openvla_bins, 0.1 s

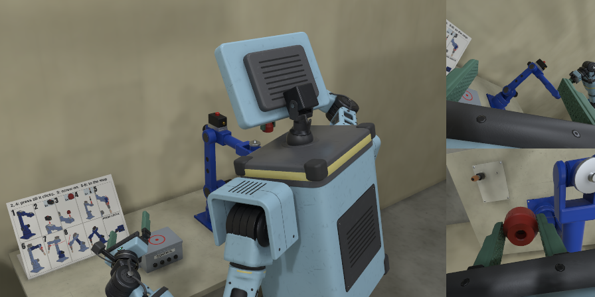R 176 -91 1813, 1 92 40, -77 26 -58, 43. L -266 221 1311, -9 -56 82, 82 -51 -26, 110. Base. Camera 1133, -1 -92 -39

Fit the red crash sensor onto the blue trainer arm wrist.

119 126 112 128 108 119 77 128 128 128 128 128 128 255 128 128 128
